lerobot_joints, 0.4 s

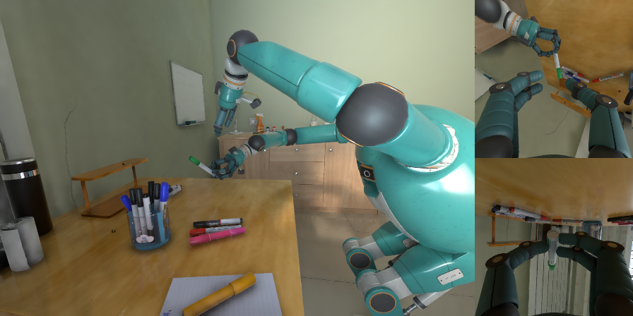R joints 112 46 -68 90 44 -34 -52, 711 94 77, 65 65 -39, -74 67 -10, 10, tips 0 -15 130, 12 13 130, -12 11 132. L joints 129 82 -56 87 -70 79 130, 630 206 263, 42 -51 -76, 14 86 -50, 34, tips 0 26 146, 12 -25 146, -12 -25 146. Torso joints 244. Camera 444 833 303, 22 -95 -21, -98 -21 -5
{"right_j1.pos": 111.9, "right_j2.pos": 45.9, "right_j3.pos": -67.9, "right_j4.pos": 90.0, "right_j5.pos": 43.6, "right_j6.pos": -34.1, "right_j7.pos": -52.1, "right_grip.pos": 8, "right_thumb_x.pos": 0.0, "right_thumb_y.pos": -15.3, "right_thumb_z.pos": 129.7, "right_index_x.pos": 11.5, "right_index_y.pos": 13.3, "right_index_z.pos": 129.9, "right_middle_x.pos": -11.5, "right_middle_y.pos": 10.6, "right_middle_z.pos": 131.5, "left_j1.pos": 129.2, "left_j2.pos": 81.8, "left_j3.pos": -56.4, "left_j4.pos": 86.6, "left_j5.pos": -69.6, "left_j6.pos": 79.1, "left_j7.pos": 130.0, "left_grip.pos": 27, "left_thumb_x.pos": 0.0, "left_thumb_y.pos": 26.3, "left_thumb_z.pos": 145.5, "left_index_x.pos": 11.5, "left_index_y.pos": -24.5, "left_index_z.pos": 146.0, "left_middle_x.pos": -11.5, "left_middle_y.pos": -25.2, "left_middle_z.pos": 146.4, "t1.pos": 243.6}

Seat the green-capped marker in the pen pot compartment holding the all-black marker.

{"right_j1.pos": 88.9, "right_j2.pos": 36.0, "right_j3.pos": -49.3, "right_j4.pos": 92.3, "right_j5.pos": -2.6, "right_j6.pos": -16.2, "right_j7.pos": -52.2, "right_grip.pos": 0, "right_thumb_x.pos": 0.0, "right_thumb_y.pos": -9.2, "right_thumb_z.pos": 126.5, "right_index_x.pos": 11.5, "right_index_y.pos": 9.8, "right_index_z.pos": 128.9, "right_middle_x.pos": -11.5, "right_middle_y.pos": 3.7, "right_middle_z.pos": 128.3, "left_j1.pos": 129.2, "left_j2.pos": 81.8, "left_j3.pos": -56.4, "left_j4.pos": 86.6, "left_j5.pos": -69.6, "left_j6.pos": 79.1, "left_j7.pos": 130.0, "left_grip.pos": 27, "left_thumb_x.pos": 0.0, "left_thumb_y.pos": 27.1, "left_thumb_z.pos": 145.2, "left_index_x.pos": 11.5, "left_index_y.pos": -24.4, "left_index_z.pos": 146.1, "left_middle_x.pos": -11.5, "left_middle_y.pos": -25.8, "left_middle_z.pos": 146.3, "t1.pos": 243.6}
